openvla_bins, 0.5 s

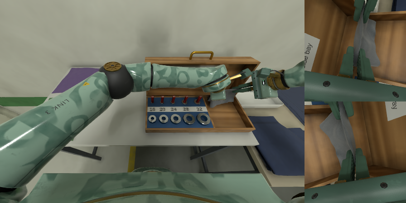R 398 -56 482, -34 13 93, -1 -99 13, 4. L 318 -52 479, 62 9 78, 2 99 -12, 9. Base. Head 0 54. Camera 480, 0 -58 -81

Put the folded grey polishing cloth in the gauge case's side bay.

128 144 125 128 128 128 12 127 144 125 128 128 128 17 128 128 128 128 128
